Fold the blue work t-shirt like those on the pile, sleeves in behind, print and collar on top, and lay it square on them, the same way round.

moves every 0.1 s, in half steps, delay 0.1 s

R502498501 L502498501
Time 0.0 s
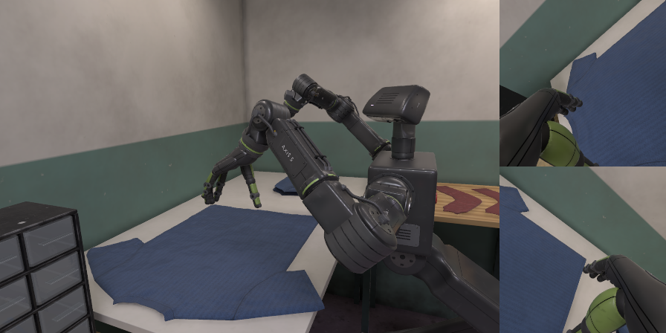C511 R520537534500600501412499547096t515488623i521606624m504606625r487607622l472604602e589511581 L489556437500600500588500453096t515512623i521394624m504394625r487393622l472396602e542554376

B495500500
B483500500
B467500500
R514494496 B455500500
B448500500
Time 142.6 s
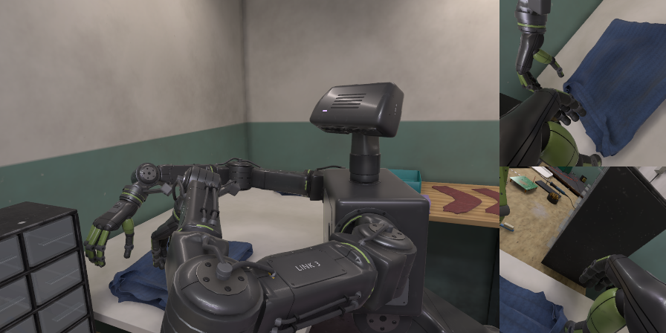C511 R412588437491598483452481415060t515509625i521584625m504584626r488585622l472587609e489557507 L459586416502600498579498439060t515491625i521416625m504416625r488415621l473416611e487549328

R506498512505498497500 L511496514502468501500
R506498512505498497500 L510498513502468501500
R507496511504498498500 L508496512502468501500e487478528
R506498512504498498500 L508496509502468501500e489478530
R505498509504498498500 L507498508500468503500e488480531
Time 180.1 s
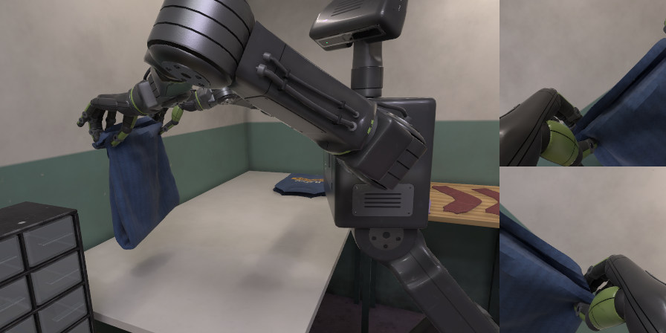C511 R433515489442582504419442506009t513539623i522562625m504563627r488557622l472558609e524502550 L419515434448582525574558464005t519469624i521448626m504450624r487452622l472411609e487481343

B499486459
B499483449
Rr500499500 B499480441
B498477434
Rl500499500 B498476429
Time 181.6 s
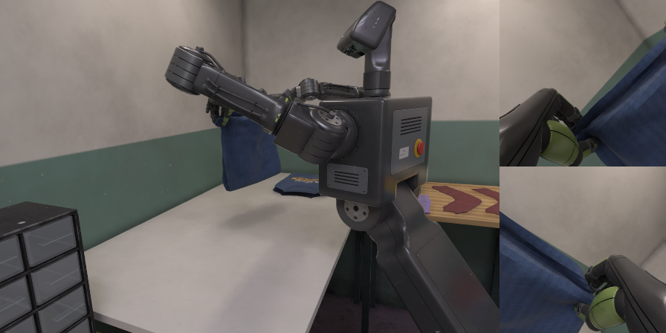C511 R519515590458582540441442557008t512539623i521562625m504562626r488556622l472557609e627502578 L474515557476582552534557425004t520469624i521448626m504450624r487452622l472411609e467481441

B500491475
B500495487
B500498494
B503498490
L498498496 B506496479
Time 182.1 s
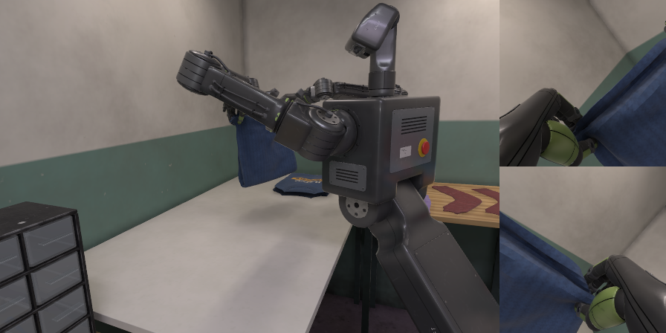C511 R533515598462582543446442561008t512538623i522561625m503562626r488556622l472557609e640502577 L486515569481582554527557423004t520469624i521448626m504451624r487452621l472411609e469481454

B509493466
B512489455
B514486445
Rr500499499 B516485437
Lt499473489 B517484431
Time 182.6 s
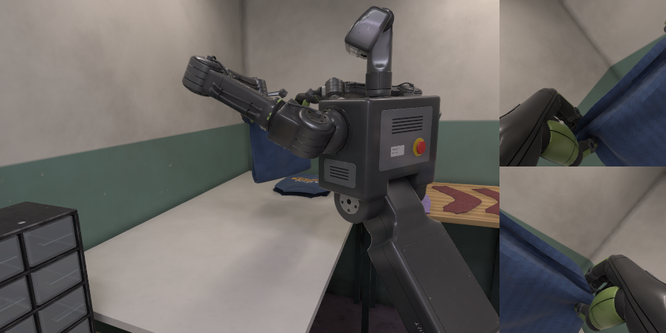C511 R553515610468582548455442568008t512538623i522561625m504562626r488556622l472557609e656502575 L501515588489582556517557420004t520469624i521448626m504451624r487452621l472411609e470481477

B518482427
Rr500499500 B519481424
B520481422
B520481422
B519482425
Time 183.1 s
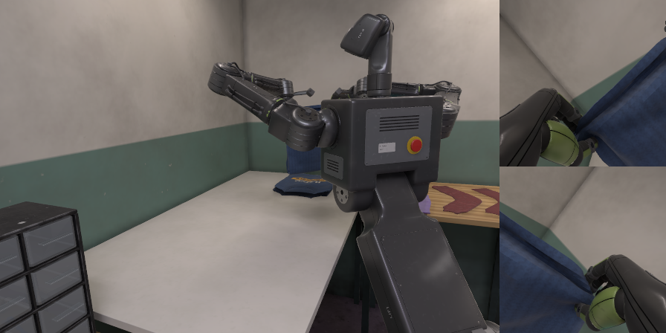C511 R598515627483582555476442578008t511538623i522561625m504562626r487555622l472557609e688502565 L543515620505582557494557418004t520469624i521448626m504451623r487453621l472411609e482481522

B517483429
B516484435
Rt507524490 B514486442
B512489452
Rm501489496 B510491462
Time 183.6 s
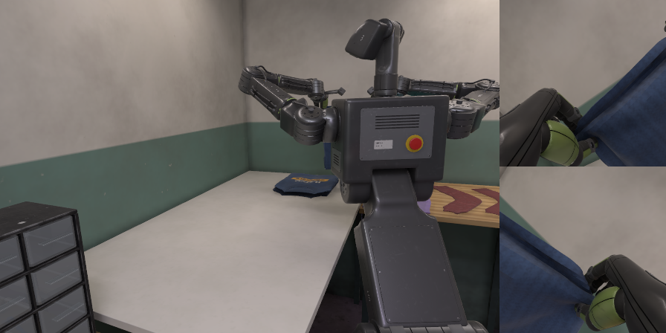C511 R644515631497582558496442582008t511538623i522561625m504562626r487555622l472557609e714502548 L588515638519582554473557423004t520469624i521448626m504451623r487453621l472411609e504481559

B508494473
B504497484
Rt507525489i499486495m500488495l501499500
hold
hold
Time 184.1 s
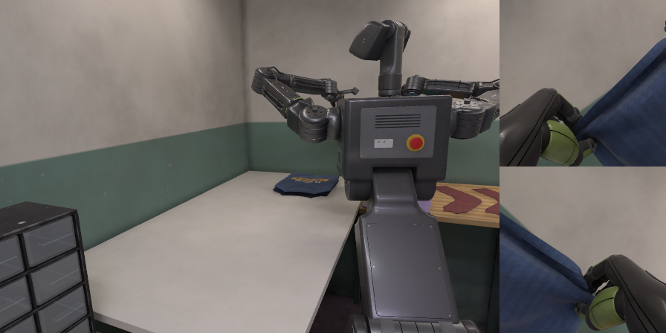C511 R659515630502582558504442582008t511538623i522560625m504561626r487555622l472557609e721502541 L604515642524582552466557425004t520469624i521448626m504451623r487453621l472411609e513481570

Rr500499500
hold
hold
hold
hold
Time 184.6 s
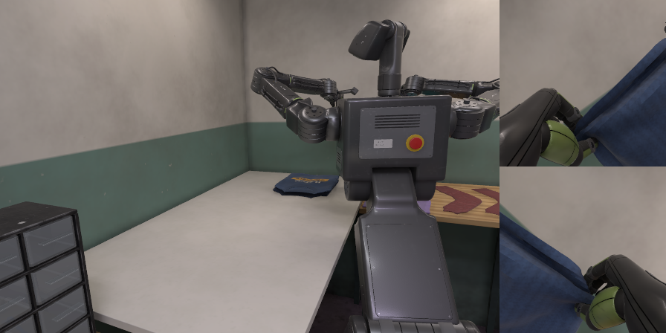C511 R659515630503582558504442582008t511538623i522560625m503561626r487555622l473556609e721502541 L604515642524582552466557425004t520469624i521448626m504451623r487453621l472411609e513481570

hold
hold
hold
hold
hold
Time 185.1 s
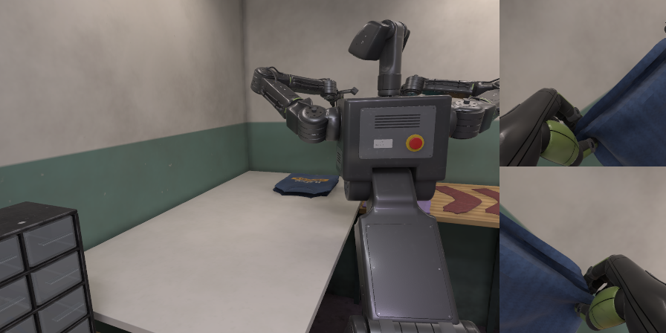C511 R659515630503582558504442582008t511538623i522560625m503561626r487555622l473556609e721502541 L604515642524582552466557425004t520469624i521448626m504451623r487453621l472411609e513481570

hold
R496498502 L496498502
R492498507 L492498509
R488498511 L489498514
R487498513503500500500 L487498516
